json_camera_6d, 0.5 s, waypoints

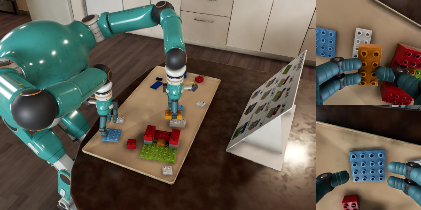R -186 86 988, 1 79 61, 14 -60 79, 53, tips 0 -36 133, 12 34 134, -12 34 134. L 61 30 1002, 1 78 62, -1 62 -78, 18, tips 0 18 130, 12 -17 131, -12 -17 131. Base. Camera 722, 0 -79 -62
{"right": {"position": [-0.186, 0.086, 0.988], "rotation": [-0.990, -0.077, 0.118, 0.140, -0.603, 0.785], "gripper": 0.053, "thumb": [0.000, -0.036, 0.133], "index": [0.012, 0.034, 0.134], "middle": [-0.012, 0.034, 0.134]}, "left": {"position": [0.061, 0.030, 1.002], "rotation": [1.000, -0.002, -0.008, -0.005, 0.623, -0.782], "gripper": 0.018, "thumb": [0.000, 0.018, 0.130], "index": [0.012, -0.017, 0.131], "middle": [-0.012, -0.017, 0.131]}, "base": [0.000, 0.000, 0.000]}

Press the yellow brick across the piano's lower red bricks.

{"right": {"position": [-0.186, 0.086, 0.988], "rotation": [-0.990, -0.076, 0.118, 0.141, -0.603, 0.785], "gripper": 0.053, "thumb": [0.000, -0.036, 0.133], "index": [0.012, 0.035, 0.134], "middle": [-0.012, 0.035, 0.134]}, "left": {"position": [0.020, 0.070, 0.953], "rotation": [0.977, 0.127, -0.172, -0.214, 0.600, -0.771], "gripper": 0.003, "thumb": [0.000, 0.014, 0.127], "index": [0.012, -0.013, 0.129], "middle": [-0.012, -0.012, 0.129]}, "base": [0.000, 0.000, 0.000]}
